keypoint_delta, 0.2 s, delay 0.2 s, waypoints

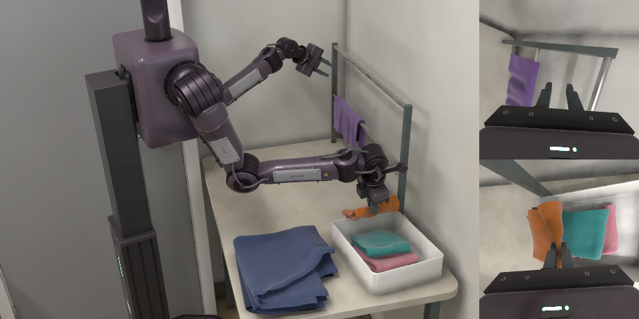R 334 942 1397, 9 96 27, 28 23 -93, 8. L 285 720 2018, 75 56 34, 51 -83 23, 29. Base. Camera 1081, -3 47 88, 100 7 0

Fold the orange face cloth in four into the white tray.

R526528434480488526477493536 L501500499499500503499500504 B501501500
